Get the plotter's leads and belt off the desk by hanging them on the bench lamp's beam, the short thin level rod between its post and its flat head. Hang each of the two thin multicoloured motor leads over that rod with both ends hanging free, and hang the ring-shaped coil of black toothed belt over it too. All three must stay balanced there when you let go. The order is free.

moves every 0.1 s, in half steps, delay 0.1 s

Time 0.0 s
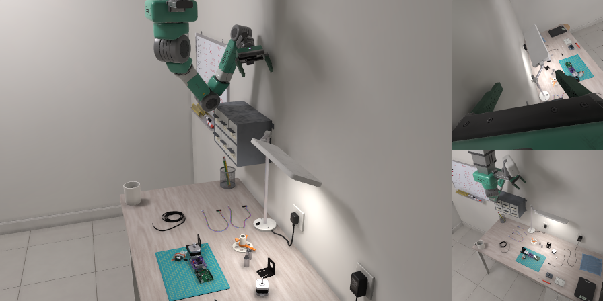C521 R530583684527559424404512475110e475624745

hold
R500496500
R500484500e500484500
R500468500e499468498
R500454500e501454502
R500448500e505448506
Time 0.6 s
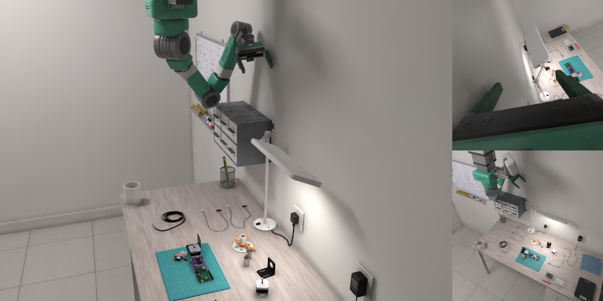C521 R530577684527559424404512475110e475618745

R500450500e504450505
R500454500e503454501
R500458500e499460498
R500460500e499460498
R500462500e499462498
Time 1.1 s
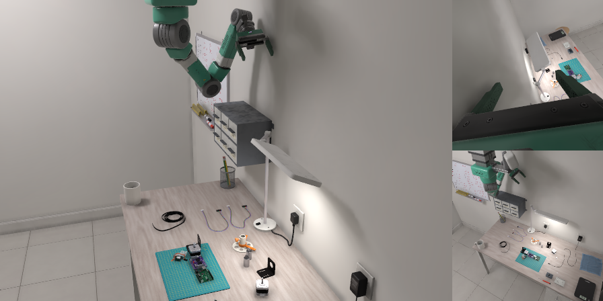C521 R530565685527559424404512475110e476606746

R500460500e500460500
R500468500e495466494
R500482500e491480491
hold
R500500500
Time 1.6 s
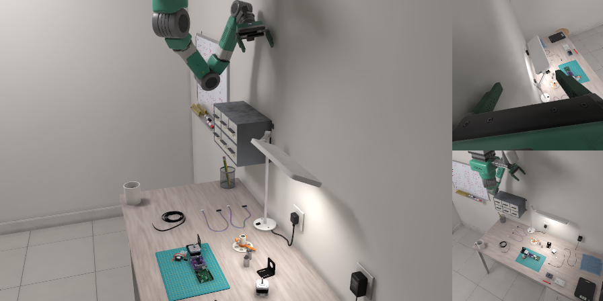C521 R530558684527559424404512475110e475599744

hold
hold
R501502482
R502504460503502501500
R502506431
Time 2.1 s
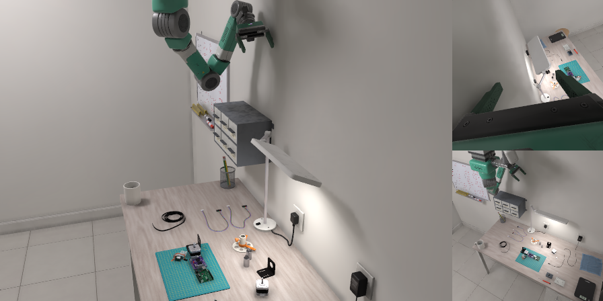C521 R530559681526559424404512476110e476599744

R504508411503502501500
R503510398503504503500
R504512391505504502500
R500514388505504502500
R495514386
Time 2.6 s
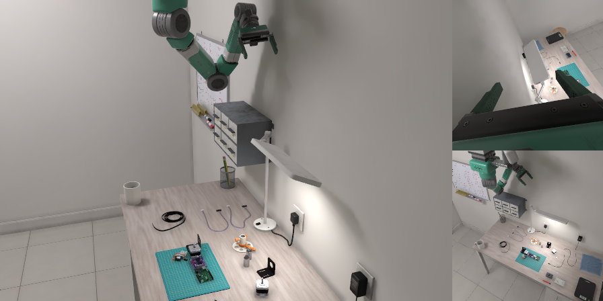C521 R531562654523563426403511479110e489597736

R490516389503504503500
R481520388505504502500
R475524391505504502500
R468526394505504502500
R461528399505504502500
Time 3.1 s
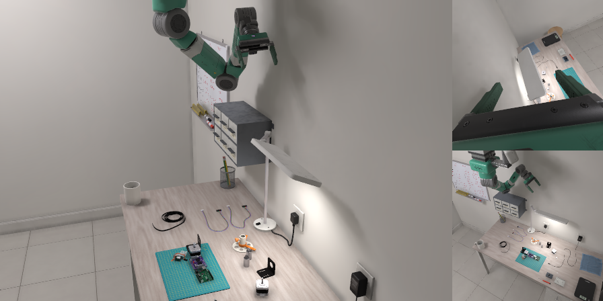C521 R526568625519567428402509483110e502595722

R453530400505506502500
R445534402506506504500
R441536408506504504500
R435536413506504504500
R428536416506506504500
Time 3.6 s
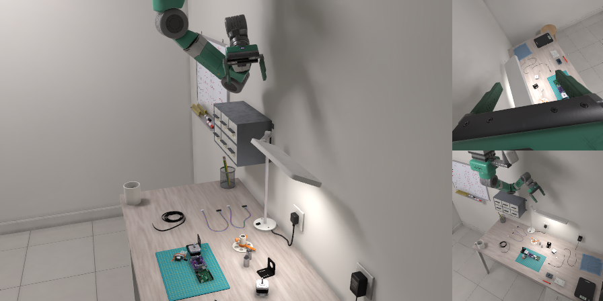C521 R512576601514571431401507488110e508593704

R422534423506506504500
R415534428506506504500
R412532436508506503500
R404530442508506503500
R399526451506506504500
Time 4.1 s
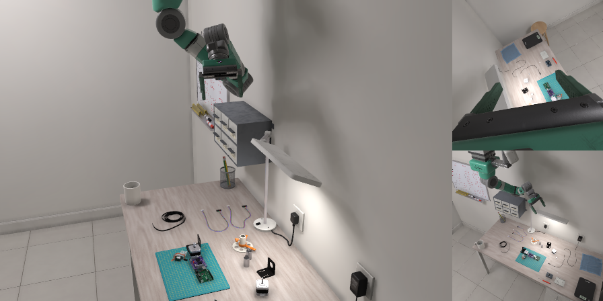C521 R489585582508576436400505493110e510592685

R394524460506506504500
R393524467508506503500
R392520474506506504500e493484431
R393518480506506504500e498472433
R403516484506506504500e502466436
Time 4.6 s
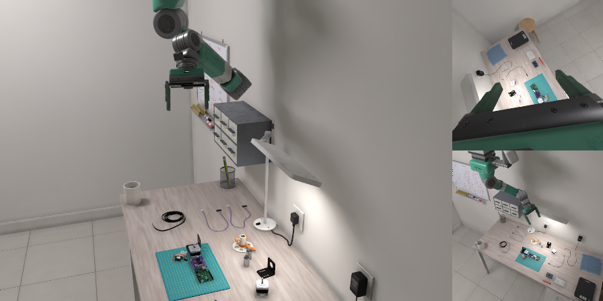C521 R461591574503580440400502498110e507589666

R422512487506506504500e504464446
R448508492e501476462
R474504496
hold
R500500500
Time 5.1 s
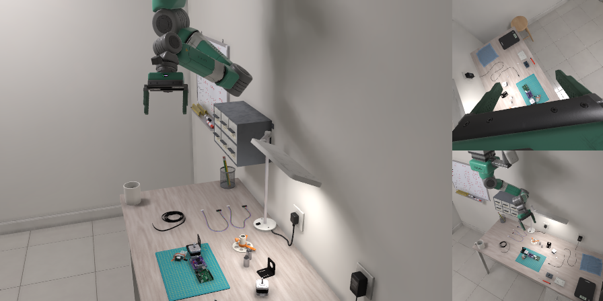C521 R449593572500582442400501501110e507585657

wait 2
R497500499501500502500
R491500500502502505500
R484502498503506507500
R475502498505508511500
R463500497507510516500e482514488
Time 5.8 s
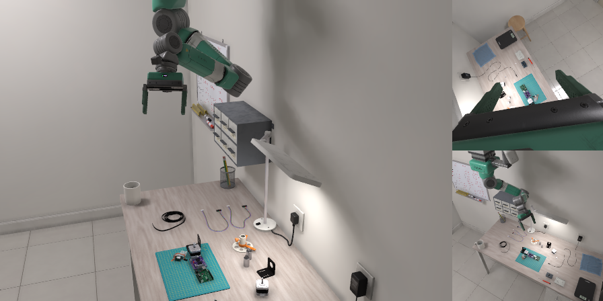C521 R447593572495583444400496504110e506585656

R455500496510512522500e474518485
R446498498511516526500e472520486
R438494499514518531500e469522485
R430490501514520536500e465526485
R422484502514522542500e460528485
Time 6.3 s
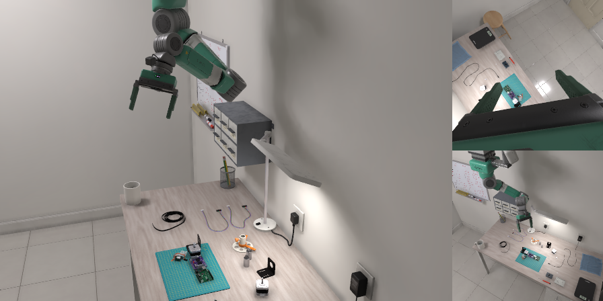C521 R433593571469584455405473515110e498591652

R417476506514524546500e455532487
R416464509513526553500e449534490
R418454513514526560500e447536493
R423442515515526568500e443536495
R432432515515526572500e440538498
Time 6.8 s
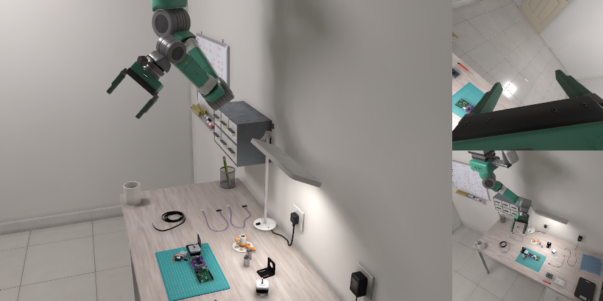C521 R412584574425563477433431528110e485599649

R448422512515524579500e435538503
R467416510516522585500e432538509
R489412505516518589500e430538516
R514412498513514593500e432538519
R539414494513510597500e433534521
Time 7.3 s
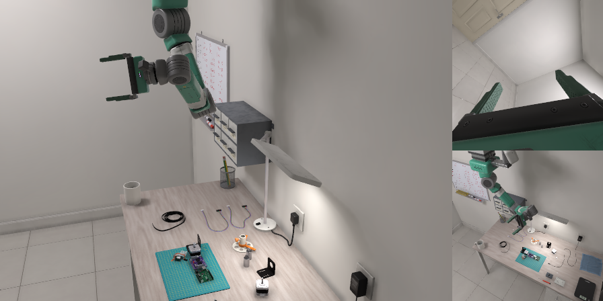C521 R403562576400496499503403523110e468609652

R562420492511508598500e433530521
R576424494504506597500e436524518
R584426502497504596500e437518511
R585428508490502590500e441510505
R581434514487500584500e442504497
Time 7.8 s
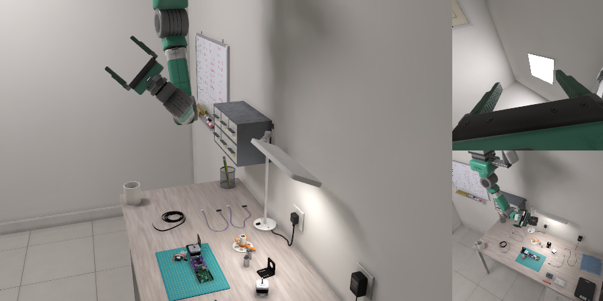C521 R421542575438422504577439517110e452614655

R583444515487500584500e443502495
R589462513490500586500e443500495
R597478507493500587500e442498493
R604494506495502588500e439494492
R612510505495504592500e436490489
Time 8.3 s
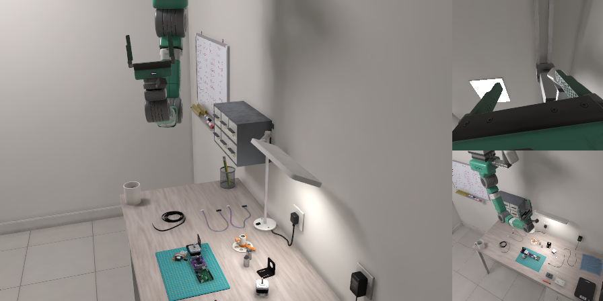C521 R444532578507401512597510520110e437614654

R617524502492510595500e432484484
R616538501487518598500e426476481
R611552499479528599500e417470480
R599564497468534595500e409464484
R582572496460536586500e409462488
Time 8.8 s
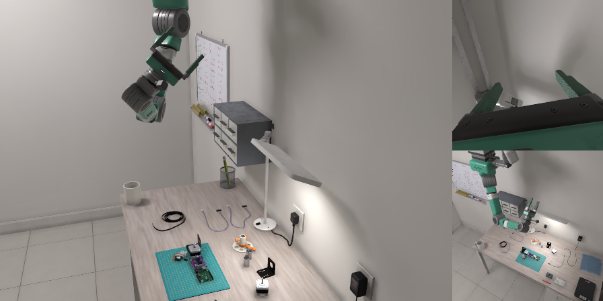C521 R474541578581443512558582501110e418608650

R563582498452536578500e409460497
R541596499448532574500e407458507
R520610500447526572500e409456517
R499618503448520569500e412458524
R481622506451516566500e416458533
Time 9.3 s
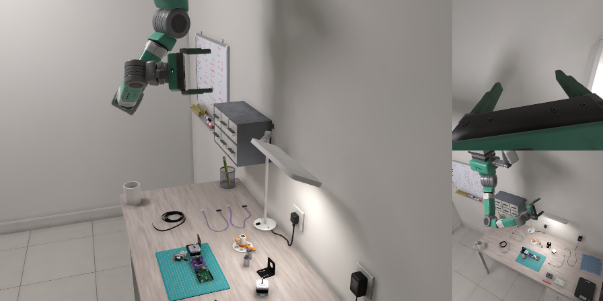C521 R487566577600508495491588454110e396598653

R465622511454510560500e421460540
R453620517458506558500e428460545
R445612524465502553500e436462548
R441606531467498550500e441462550
R441598535472496545500e449464551
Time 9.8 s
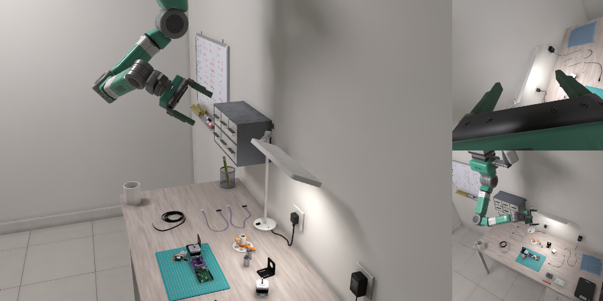C521 R476598581583551477450549429110e378589665

R440588538476494539500e455466551
R444578541481492535500e460468548
R447570543483492532500e467472548
R454560545486492528500e472476545
R460552542488492523500e478478543
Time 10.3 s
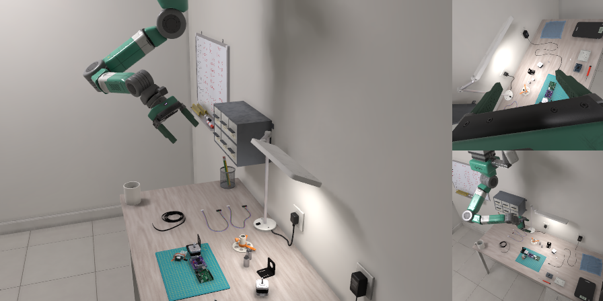C521 R461619591565569469444516419110e368582679

R466542537491492519500e481480537
R473534532494494516500e485482531
R478526529494494511500
R484520523495496509500
R490512513498498505500
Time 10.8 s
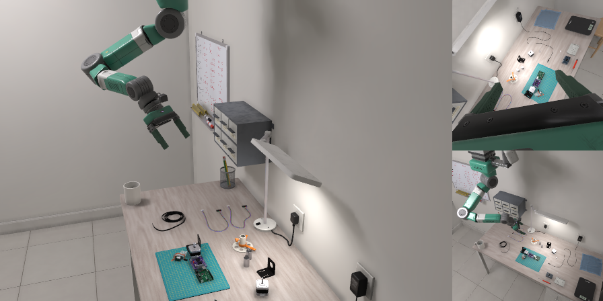C521 R453628600556576467448501415110e365578687

R496506506
hold
R500500500
hold
hold
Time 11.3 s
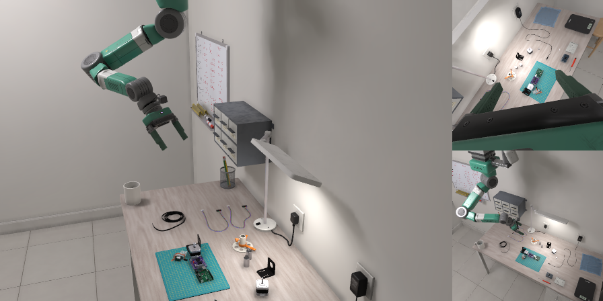C521 R453630602555576467448500414110e365577688

B498500500
B490500500
B479501500
B466501500
B456501500
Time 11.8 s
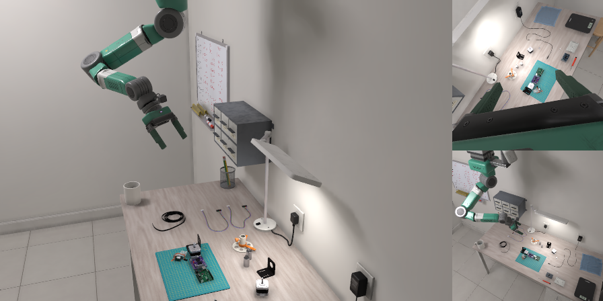C521 R451630607555576467448500414110e363577695

B447501500
B440501501
B436502501
B434502500
B434501500
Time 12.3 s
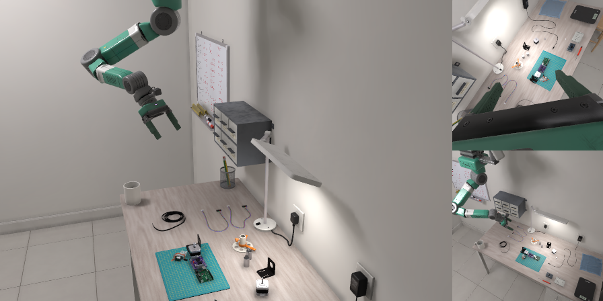C521 R442630636555576467448500414110e353577726

B437501500
B441502501
B449502500
B458501500
B468500500
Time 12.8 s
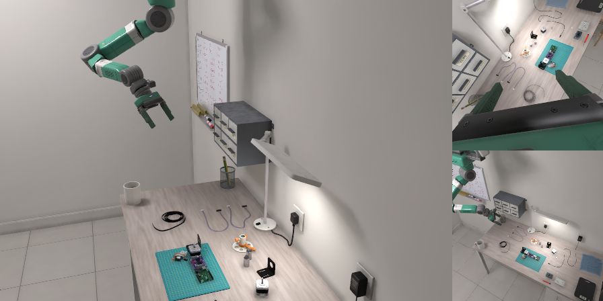C521 R432630666555576467448500414110e344577754

B479501500
B491501500
hold
hold
hold
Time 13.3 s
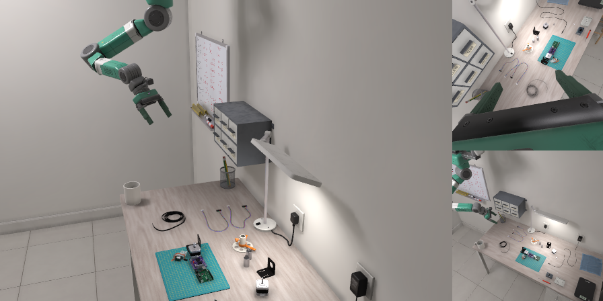C521 R430630673555576467448500414110e342577759

hold
hold
R500502500
R500508500e500508500
R500516500e500518500
R500526500e500528500
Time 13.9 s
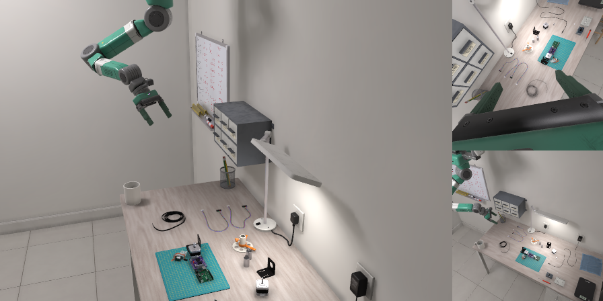C521 R430632673555576467448500414110e342579759

R500534500e500536500
R500544500e500542500
R500552500e500546500
R500556500e503548501
R500550500e503546501
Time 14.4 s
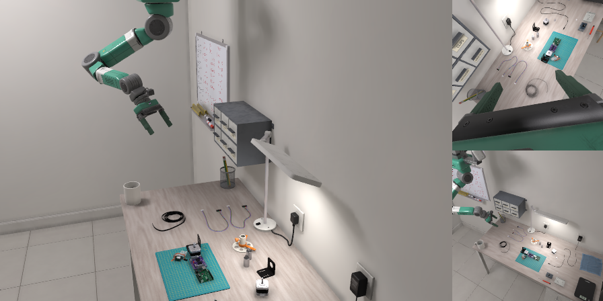C521 R430644673555576467448500414110e342590759

R500542500e500540500
R500538500e499540498
R500540500e500542500
R500542500e500542500
R500542500e500542500
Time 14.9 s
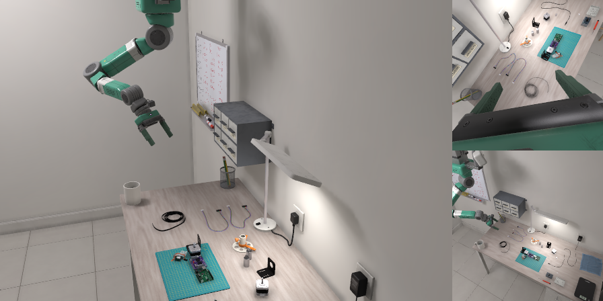C521 R430655673555576467448500414110e342601759

R500542500e500542500
R500542500e500542500
R500540500e500540500
R500538500e500540500
R500538500e500540500
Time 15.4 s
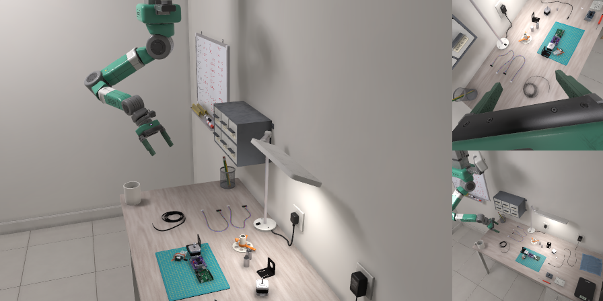C521 R430666673555576467448500414110e342612759

R500542500e500540500
R500542500e500540500
R500538500e500540500
R500538500e500540500
R500540500e500540500
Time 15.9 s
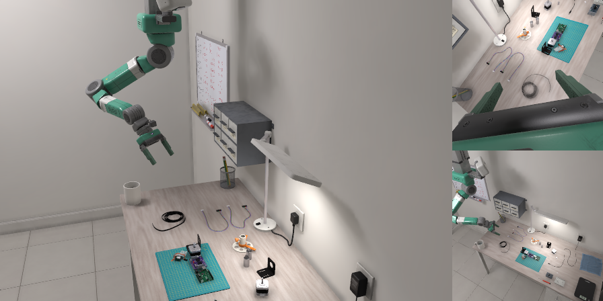C521 R430676673555576467448500414110e342623759

R500540500e500540500
R500538500e500540500
R500540500e500540500
R500542500e500540500
R500538500e500538500
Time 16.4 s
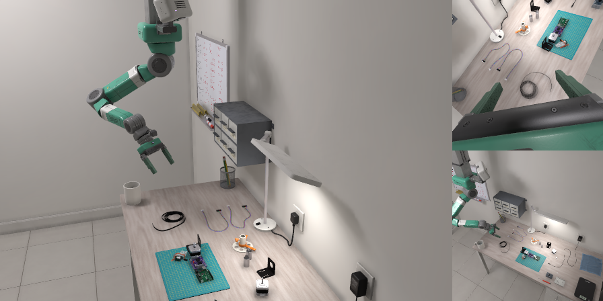C521 R430687673555576467448500414110e342633759

R500536500e498538501
R500532500e497538499
R500522500e497532499
R500512500e497518499
hold
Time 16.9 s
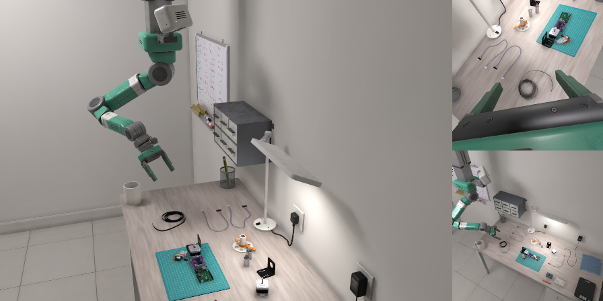C521 R430694673555576467448500414110e342642759

hold
hold
hold
R498518501
R495536502
R493558503
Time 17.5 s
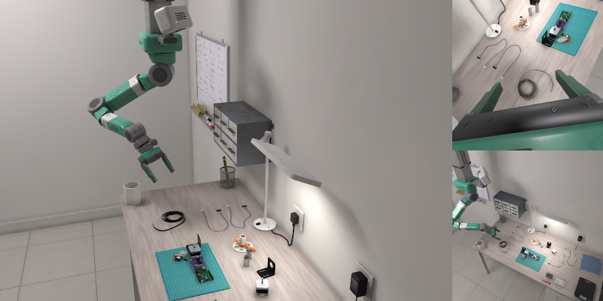C521 R429697673555576467448500414110e342642760

R490574502
R488590503e517528510
R485598505e519530509
R487594506e519528504
R486584504
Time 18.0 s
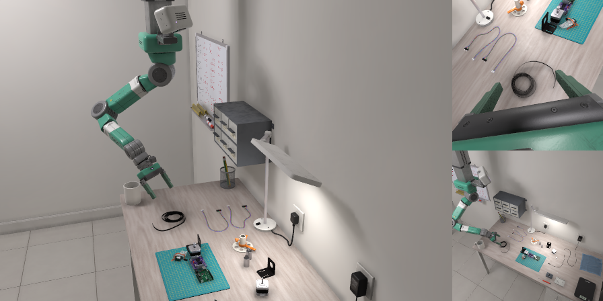C521 R426720674556576467448500414110e346649761

R490564502
R494546501
R498524501
hold
R498500501
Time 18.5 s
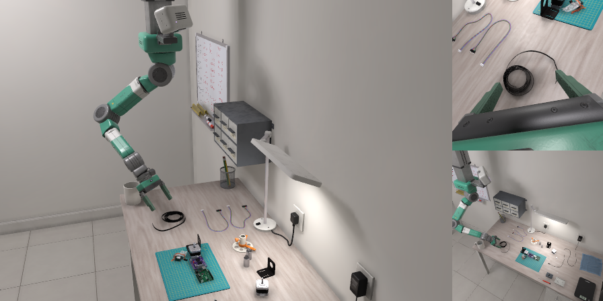C521 R425730675555576467448500414110e348651761

hold
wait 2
R507512497500500500460
R515526494500500500460
R523542488500500500460
R527550486500500500460
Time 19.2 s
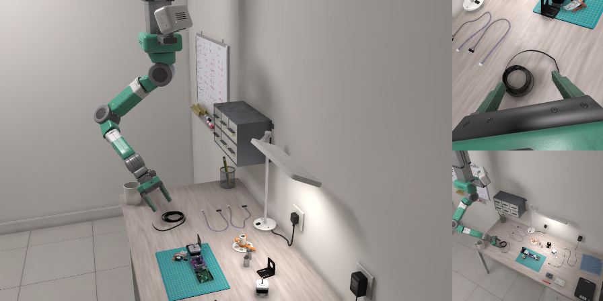C521 R427734674555576467448500414074e351654758

R528552485501500502472e535536480
R526548489
R516540493
R507530495
R501524497
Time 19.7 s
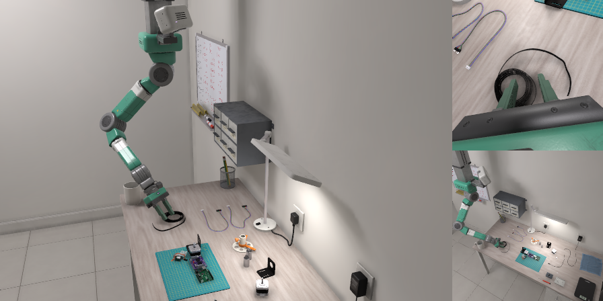C521 R433746671555577467448500414042e358661753

R502520499
R500512500
R500508500500500500500
hold
hold
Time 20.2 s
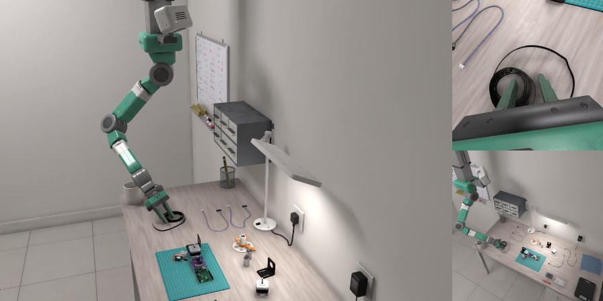C521 R433748670555576467448500414042e358661753

R500508500501500502496
hold
R500508500500500500496
hold
R503508501501500502496
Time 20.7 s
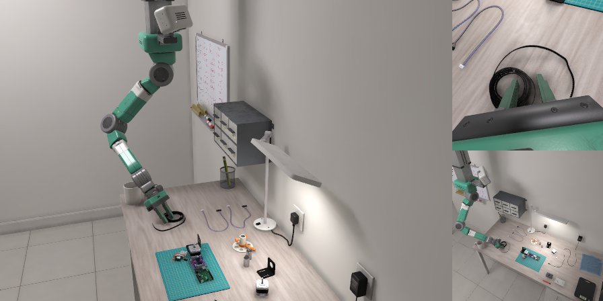C521 R433748670556576466448500414036e358661753

hold
R503508501501500502496
hold
R502508499500500500496
hold
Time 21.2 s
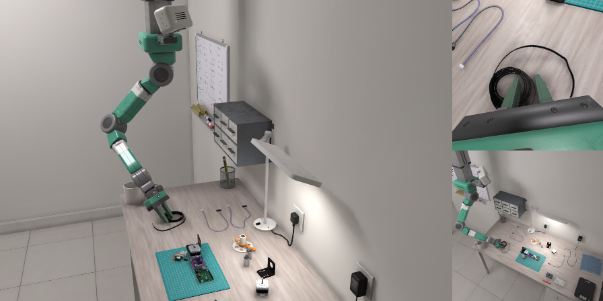C521 R433748671555576467448500414028e358661753

R502508499501500502496
hold
R502508499501500502496
hold
R502508499500500500496
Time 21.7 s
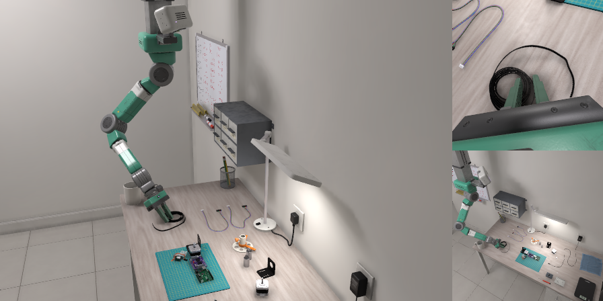C521 R433748670555577467448500414022e358661753

hold
R503508501500500500496
hold
R503508501501500502496
hold
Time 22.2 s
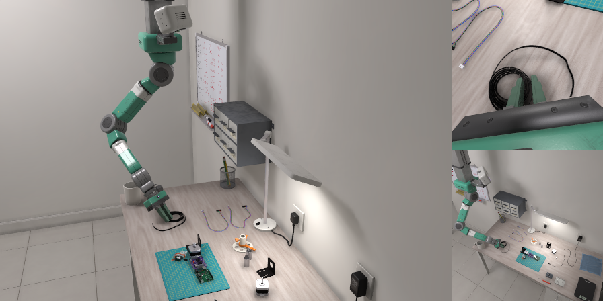C521 R433748670556576467448500414014e358661753

R503500501501500502496
R503482503
R504456505500500500497
R504432509e483486525
R507418510500500500497
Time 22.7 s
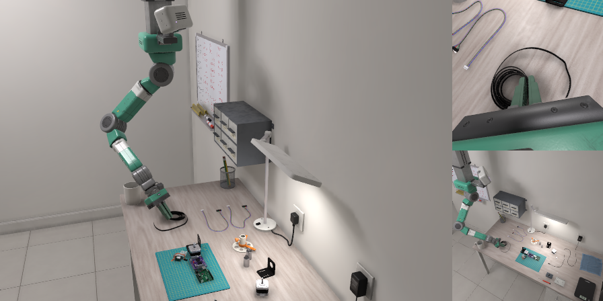C521 R434742671555577467448500414006e356660756

R509414511
R510412509
R512412508e483484512
R522412505e489488505
R530408504499498498500e493490494
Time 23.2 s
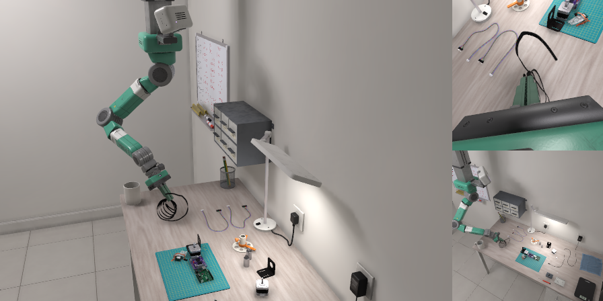C521 R436719674555577467448500414002e351655759

R538404503500496500500e496492480
R546402499500496500500e501498469
R551404497500496500500e507502456
R553404496499496498500e511502447
R555404495499496498500e514500437
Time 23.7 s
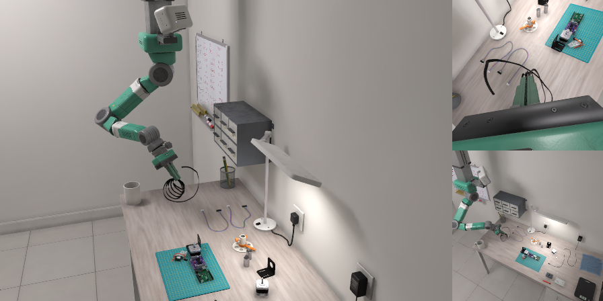C521 R447694674555577468451500413002e352654750

R556406497500496500500e520498428
R560410497500496500500
R566414497500496500500
R573416496499496498500
R577420496499496498500
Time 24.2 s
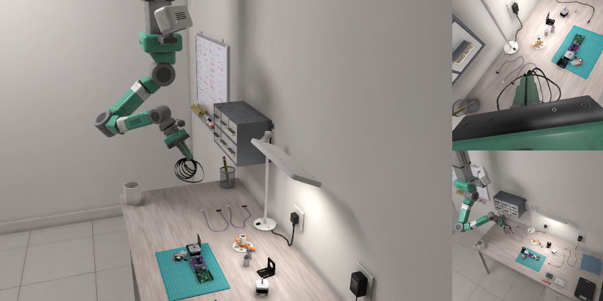C521 R463670673556577470454500411002e359652728

R580426497500496500500
R583432496500496500500
R590436495499496498500
R593440498499496498500
R596444499499496498500
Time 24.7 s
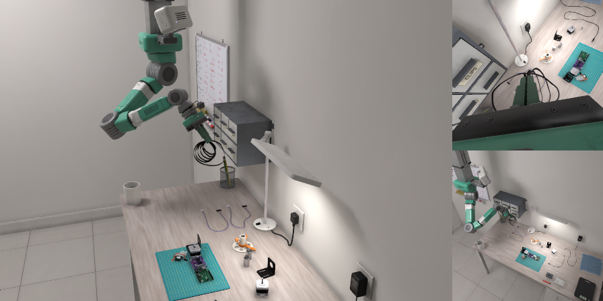C521 R485651673558577472457500410002e377643701

R595448497499494498500
R592452496
R589454498500496500500
R576460499
R554470498499498498500
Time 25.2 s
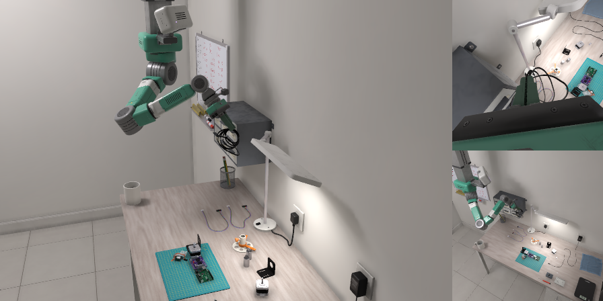C521 R509638672559577475461500408002e399631684

R530482500
R513492501
hold
hold
R500502500
